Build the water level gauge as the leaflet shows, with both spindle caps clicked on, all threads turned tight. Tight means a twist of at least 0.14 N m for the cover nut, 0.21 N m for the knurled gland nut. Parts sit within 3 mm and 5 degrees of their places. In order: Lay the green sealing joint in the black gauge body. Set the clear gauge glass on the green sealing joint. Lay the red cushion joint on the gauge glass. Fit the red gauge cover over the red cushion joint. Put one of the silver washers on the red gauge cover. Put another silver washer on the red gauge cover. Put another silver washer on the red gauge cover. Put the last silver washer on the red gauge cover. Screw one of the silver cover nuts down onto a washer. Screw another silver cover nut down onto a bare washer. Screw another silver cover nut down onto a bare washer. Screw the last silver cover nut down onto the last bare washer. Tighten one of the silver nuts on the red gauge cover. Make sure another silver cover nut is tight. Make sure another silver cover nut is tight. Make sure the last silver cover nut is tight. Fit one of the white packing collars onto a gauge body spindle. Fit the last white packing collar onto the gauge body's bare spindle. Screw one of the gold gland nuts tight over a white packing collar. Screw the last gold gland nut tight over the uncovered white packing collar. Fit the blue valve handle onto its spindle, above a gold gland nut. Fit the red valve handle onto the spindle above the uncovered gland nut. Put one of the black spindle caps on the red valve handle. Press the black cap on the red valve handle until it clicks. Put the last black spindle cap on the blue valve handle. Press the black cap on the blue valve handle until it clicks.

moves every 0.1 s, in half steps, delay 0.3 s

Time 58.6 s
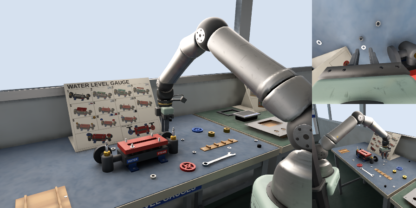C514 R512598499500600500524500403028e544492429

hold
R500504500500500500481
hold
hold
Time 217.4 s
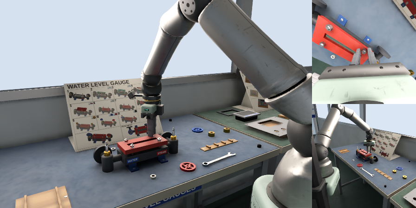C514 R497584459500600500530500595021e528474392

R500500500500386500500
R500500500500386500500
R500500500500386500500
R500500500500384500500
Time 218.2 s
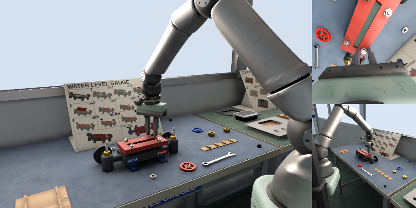C514 R497584459500600500405500532021e538470400

R500500500500386500500
R500500502500386500500
R500500500500386500500
R500500500500386500500
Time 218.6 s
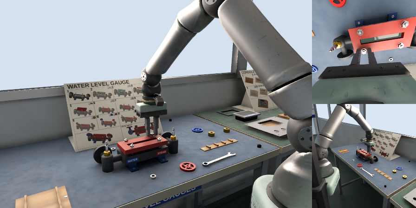C514 R497584459500600500415500447021e545470406

R500500500500384500500
R500500500500384500500
R502500500500386500500
R500500500500386500500
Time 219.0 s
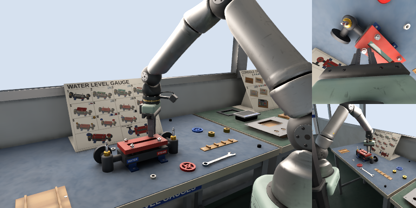C514 R497584459500600500486500401021e550470411

R500500500500386500500
R500500500500388500500
R500500500500396500500e529514528
R500500500500410500500
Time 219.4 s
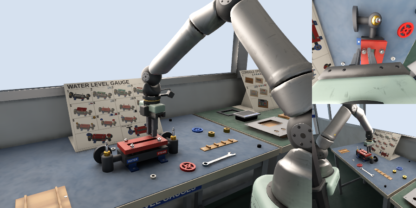C514 R497584459500600500568500427021e556472417

R500500500500432500500
R500500498500450500479
R500500500500474500500
R500500500500492500500
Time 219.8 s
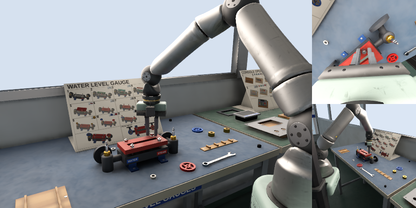C514 R497584460500600500600500497021e562474422

hold
hold
hold
R500500500500536500500
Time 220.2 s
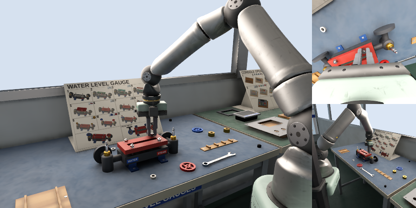C514 R497584459500600500598500521012e563475424

R500500500500572500500
R500500500500594500500
R500500500500608500500
R500500500500614500500
R500500500500614500500
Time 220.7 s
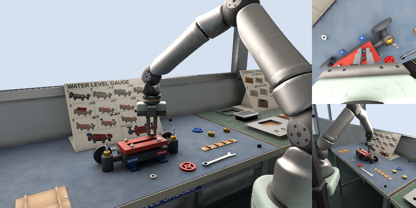C514 R497584459500600500600500494012e561474422

R500500500500614500500
R500500500500614500500
R500500500500614498500
R500500500500614498500e476496482
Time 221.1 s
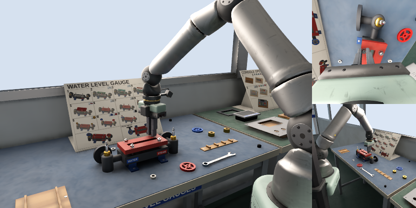C514 R497584459500600500561500421012e556471416

R500500500500616500500
R500500500500616500500
R500500500500614500500
R500500500500614500500
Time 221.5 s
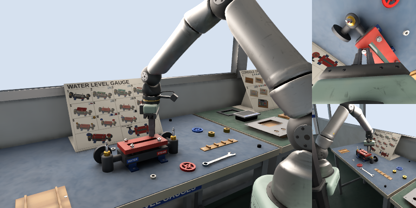C514 R497584459500600500477500403012e550470411

R500500500500616500500
R500500500500614500500
R500500500500614500500
R500500500500614500500
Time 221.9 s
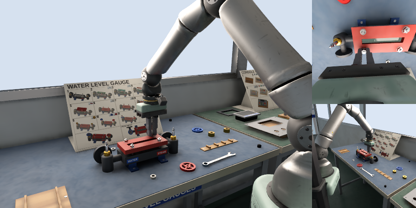C514 R497584459500600500410500456012e544470405

R500500500500614500500
R500500500500614498500
R500500500500616498500
R500500500500614500500e478508480
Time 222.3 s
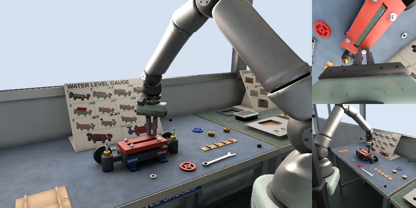C514 R497584459499600500409499541012e538470400

R500500500500602500500
R500500500500588500500
R500500500500570500500
R500498500500550500510
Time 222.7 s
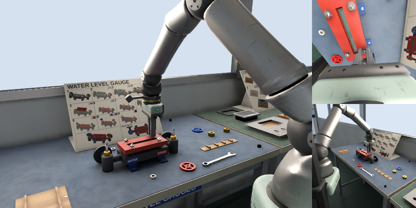C514 R497584459500600500474500597012e532472395

R500498500500526500509
hold
hold
hold
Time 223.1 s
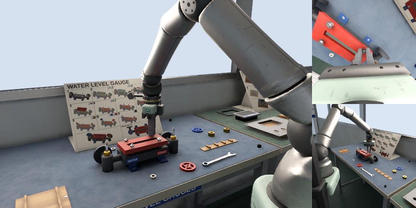C514 R497584459500600500528500596012e528474392

hold
R500502500500494500500
R500502500500466500500
R500500500500434500500
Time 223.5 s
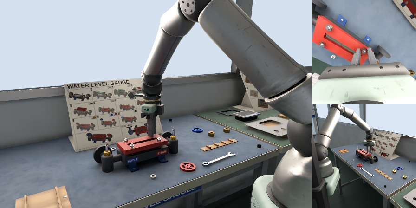C514 R497584459500600500531500595021e528474392

R500500502500408500500
R500500500500392500500
R500500500500386500500
R502500500500384500500
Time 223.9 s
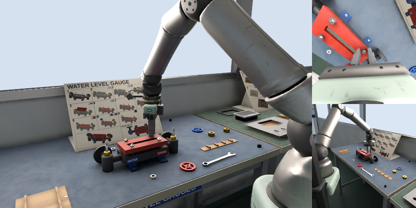C514 R497584459500600500506500600021e530473393

R500500500500384500500
R500498500500386500500
R500500500500386500500
R500500500500386500500
